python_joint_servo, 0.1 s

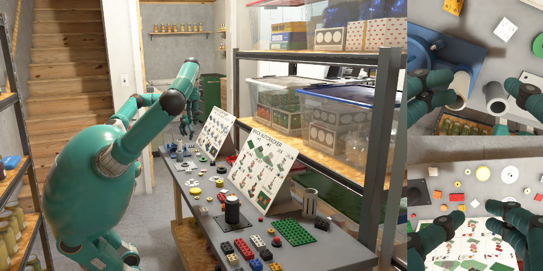R joints 160 62 -89 89 132 -107 -25, 424 -115 368, 0 0 -100, 0 100 0, 22, tips 0 -20 145, 12 19 146, -12 19 146. L joints 134 93 -106 87 -73 87 -55, 522 443 131, 0 3 -100, 28 -96 -3, 51, tips 0 40 140, 12 -29 131, -12 -26 131. Torso joints 382. Base. Camera 80 -1427 683, 27 92 -27, 96 -29 -3
right.servo_j([2.792, 1.079, -1.555, 1.546, 2.307, -1.870, -0.440])
right.gripper.move(0.022)
right.move_thumb(0.000, -0.020, 0.145)
right.move_index(0.012, 0.019, 0.146)
right.move_middle(-0.012, 0.019, 0.146)
left.servo_j([2.333, 1.618, -1.850, 1.523, -1.269, 1.527, -0.959])
left.gripper.move(0.051)
left.move_thumb(0.000, 0.040, 0.140)
left.move_index(0.012, -0.029, 0.131)
left.move_middle(-0.012, -0.026, 0.131)
torso.move(0.382)
base.move(0.000, 0.000, 0.000)

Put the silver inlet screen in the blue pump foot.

right.servo_j([2.789, 1.080, -1.556, 1.549, 2.306, -1.867, -0.440])
right.move_index(0.012, 0.020, 0.147)
right.move_middle(-0.012, 0.020, 0.147)
left.servo_j([2.341, 1.533, -1.847, 1.569, -1.241, 1.499, -0.808])
left.gripper.move(0.036)
left.move_thumb(0.000, 0.029, 0.129)
left.move_index(0.012, -0.023, 0.130)
left.move_middle(-0.012, -0.021, 0.131)
torso.move(0.383)
